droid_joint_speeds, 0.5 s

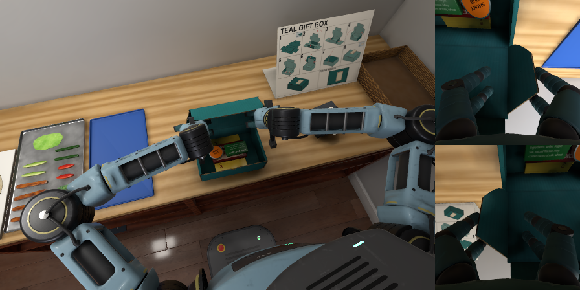R joints 99 42 -94 119 -120 83 173, 525 -116 1065, 61 -3 -79, 5 100 0, 63, tips 19 -46 128, 19 33 131, -19 33 131, -19 -34 131. L joints 106 42 -101 118 -118 77 173, 530 114 1063, 61 1 -79, -2 100 0, 62, tips 19 46 129, 19 -33 131, -19 -32 131, -19 34 131. Torso joints 721. Base. Camera 171 106 1681, 41 -8 -91, -24 -97 -2

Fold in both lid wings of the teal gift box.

[-0.02, 0.27, 0.04, 0.10, 0.09, -0.29, -0.48, 0.62, 0.000, 0.026, 0.006, 0.000, 0.004, 0.000, 0.000, 0.005, 0.000, 0.000, -0.006, 0.001, -0.01, 0.28, 0.03, 0.09, 0.07, -0.29, -0.50, 0.54, -0.002, -0.020, 0.004, 0.000, 0.000, 0.000, 0.000, 0.000, 0.000, 0.000, 0.000, 0.000, 0.000, 0.000, 0.000, 0.000]
